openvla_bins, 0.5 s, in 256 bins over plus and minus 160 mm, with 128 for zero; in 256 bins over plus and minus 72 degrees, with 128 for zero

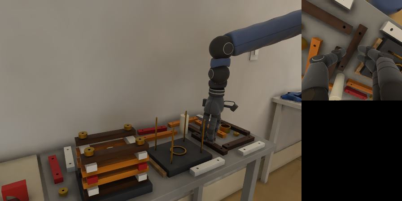R 253 148 888, -3 95 31, -58 24 -78, 33, tips 0 -28 177, 15 27 178, -15 27 178. Base. Camera 456, 2 -95 -31

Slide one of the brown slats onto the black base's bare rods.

128 127 130 127 163 140 55 128 128 128 128 128 128 128 128 128 128 128 128
